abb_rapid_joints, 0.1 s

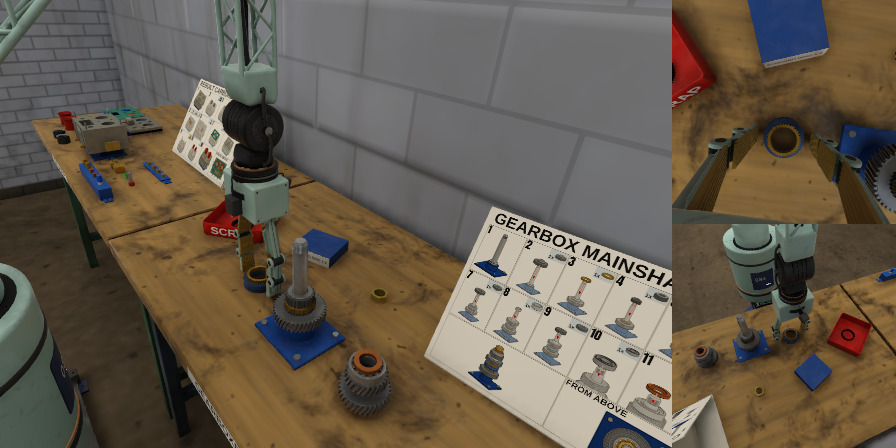R joints -1 39 140 0 1 1, 530 5 26, 0 0 -100, 0 -100 0, 100. Torso joints 153. Camera 168 -640 578, 58 65 -50, 76 -64 5
MoveAbsJ [-0.6,39.5,139.6,0.0,0.9,0.6], vmax, fine, tool0;
g_MoveTo 99.9;
Set_torso [153.4];

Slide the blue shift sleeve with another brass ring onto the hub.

g_MoveTo 59.9;
